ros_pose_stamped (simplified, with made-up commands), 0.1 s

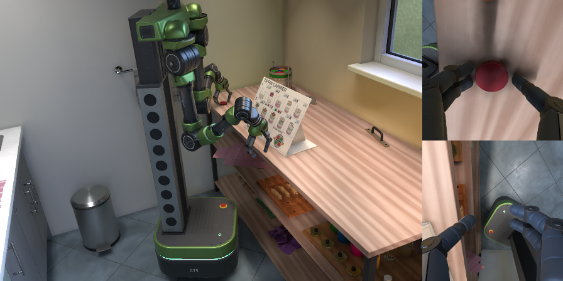R 395 -337 901, -1 -1 -100, -83 -56 1, 48, tips 0 -33 146, 12 32 146, -12 32 147. L 164 532 797, 0 0 -100, 85 53 0, 54, tips 0 36 145, 12 -35 147, -12 -35 147. Base. Camera 419 -1885 1762, -13 88 -45, 99 10 -9
right_pose: {position: {x: 0.3952, y: -0.3372, z: 0.9009}, orientation: {x: 0.882, y: -0.471, z: -0.002, w: 0.004}}
right_gripper: {position: 0.0481}
right_thumb: {thumb_x: 0.0000, thumb_y: -0.0333, thumb_z: 0.1455}
right_index: {index_x: 0.0115, index_y: 0.0321, index_z: 0.1465}
right_middle: {middle_x: -0.0115, middle_y: 0.0319, middle_z: 0.1468}
left_pose: {position: {x: 0.1644, y: 0.5317, z: 0.7972}, orientation: {x: 0.487, y: 0.873, z: 0.000, w: 0.000}}
left_gripper: {position: 0.0545}
left_thumb: {thumb_x: 0.0000, thumb_y: 0.0364, thumb_z: 0.1453}
left_index: {index_x: 0.0115, index_y: -0.0351, index_z: 0.1466}
left_middle: {middle_x: -0.0115, middle_y: -0.0353, middle_z: 0.1467}
base: {forward: 0.0000, left: 0.0000, turn_left: 0.000}

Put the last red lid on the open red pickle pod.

right_pose: {position: {x: 0.3951, y: -0.3373, z: 0.9009}, orientation: {x: 0.882, y: -0.471, z: -0.002, w: 0.005}}
right_gripper: {position: 0.0487}
right_thumb: {thumb_x: 0.0000, thumb_y: -0.0335, thumb_z: 0.1456}
right_index: {index_x: 0.0115, index_y: 0.0323, index_z: 0.1465}
right_middle: {middle_x: -0.0115, middle_y: 0.0320, middle_z: 0.1468}
left_pose: {position: {x: 0.1645, y: 0.5314, z: 0.7972}, orientation: {x: 0.487, y: 0.873, z: 0.001, w: 0.000}}
left_gripper: {position: 0.0529}
left_thumb: {thumb_x: 0.0000, thumb_y: 0.0340, thumb_z: 0.1453}
left_index: {index_x: 0.0115, index_y: -0.0328, index_z: 0.1466}
left_middle: {middle_x: -0.0115, middle_y: -0.0330, middle_z: 0.1468}
